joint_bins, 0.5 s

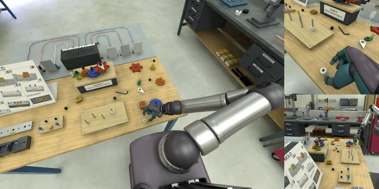R joints 72 77 43 131 37 -2 -109, 325 53 41, -23 41 -88, 87 50 0, 22, tips 15 21 124, 15 72 126, 6 44 74, -10 40 66, -21 39 60. Torso joints 765. Base. Camera 10 140 836, 53 -9 -85, -17 -99 0

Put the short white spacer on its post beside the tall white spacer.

119 143 122 122 120 124 123 58 128 128 128 128 128 128 128 128 128 128 128 128 128 128 128 128 128 128 128
